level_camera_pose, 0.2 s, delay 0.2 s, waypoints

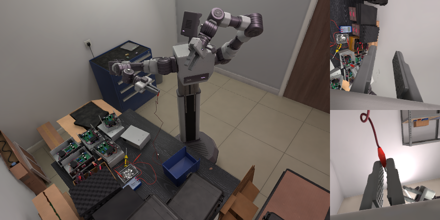R -103 766 963, 83 23 -51, 50 12 86, 8. L 59 582 913, -53 53 -66, -47 -83 -29, 30. Camera 2102, -6 68 73, 100 9 0
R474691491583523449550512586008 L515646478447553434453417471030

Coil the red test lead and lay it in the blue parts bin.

R480659487588506452548507588000 L510636481443540429498412452030
